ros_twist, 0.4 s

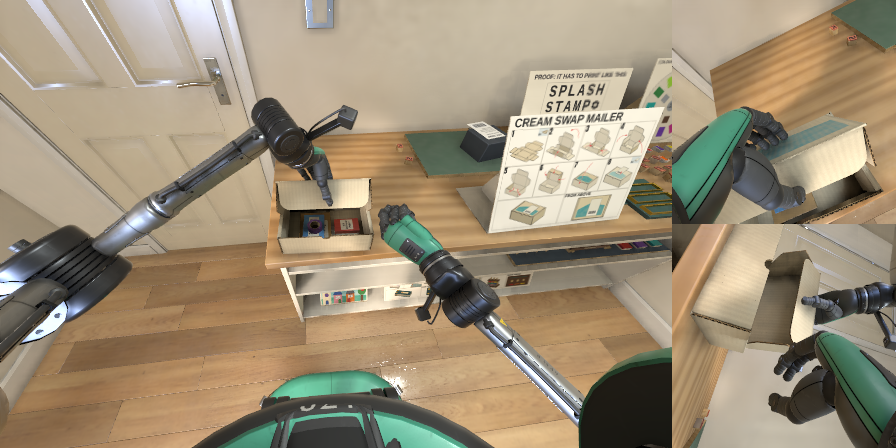R 448 -176 930, 94 -27 -22, 32 92 23, 22, tips 15 28 125, 24 65 125, 6 65 126, -10 40 66, -21 39 60. L 519 -18 953, -14 -30 -94, -99 1 15, 63, tips 14 -8 125, 21 -85 125, 4 -86 125, -12 -86 122, -28 -88 109. Base. Head -4 45. Camera 125 -6 1311, 63 -5 -78, -7 -100 1

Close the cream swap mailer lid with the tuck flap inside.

right_twist: {linear: {x: 0.000, y: 0.000, z: 0.000}, angular: {x: 0.00, y: 0.00, z: 0.00}}
right_gripper: {position: 0.022}
right_thumb: {thumb_x: 0.000, thumb_y: 0.000, thumb_z: 0.000}
right_index: {index_x: 0.000, index_y: 0.000, index_z: 0.000}
right_middle: {middle_x: 0.000, middle_y: 0.000, middle_z: 0.000}
right_ring: {ring_x: 0.000, ring_y: 0.000, ring_z: 0.000}
right_little: {little_x: 0.000, little_y: 0.000, little_z: 0.000}
left_twist: {linear: {x: -0.038, y: 0.001, z: -0.051}, angular: {x: 0.00, y: -0.53, z: 0.00}}
left_gripper: {position: 0.049}
left_thumb: {thumb_x: 0.004, thumb_y: -0.005, thumb_z: -0.002}
left_index: {index_x: 0.000, index_y: 0.014, index_z: 0.000}
left_middle: {middle_x: 0.000, middle_y: 0.003, middle_z: 0.000}
left_ring: {ring_x: 0.000, ring_y: 0.000, ring_z: 0.000}
left_little: {little_x: 0.000, little_y: 0.015, little_z: 0.000}
cmd_vel: {linear: {x: 0.000, y: 0.000}, angular: {z: 0.000}}
head: {pan: 0.00, tilt: 0.00}
